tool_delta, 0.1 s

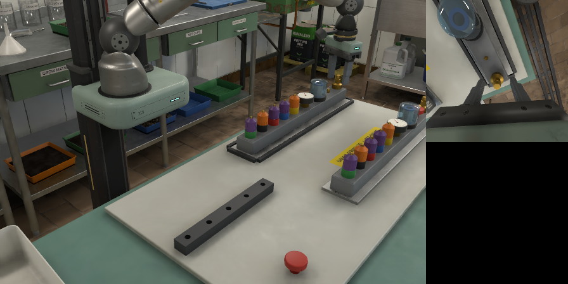R 389 450 1243, -1 100 0, -45 0 89, 55. Camera 542, 0 48 88, 100 0 0

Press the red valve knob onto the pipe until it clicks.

R504495467500500499500
